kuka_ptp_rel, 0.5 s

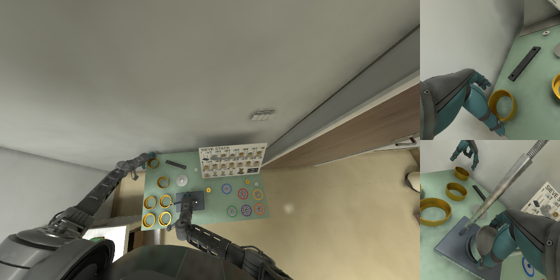R joints -3 -4 -86 59 -45 -59 88, 130 136 874, 1 -7 -100, 94 33 -2, 75, tips 15 2 125, 24 91 126, 6 92 125, -10 42 56. L joints -14 36 -9 57 -74 23 89, 318 487 857, 3 7 -100, -93 35 -1, 95, tips 15 9 124, 24 -101 126, 6 -101 125, -10 -40 66. Torso joints 708. Base. Head 14 69. Camera 214 14 1847, 35 9 -93, 25 -97 0

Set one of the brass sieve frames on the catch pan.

R: PTP_REL {A1 0.39, A2 0.50, A3 -0.16, A4 0.54, A5 0.50, A6 0.02, A7 -0.08}
R: GRIP(59.7)
L: PTP_REL {A1 -0.12, A2 0.17, A3 -0.57, A4 0.60, A5 -0.36, A6 -0.59, A7 0.87}
L: GRIP(94.8)
SET_base({forward -0.4, left 1.2, turn_left -0.01})
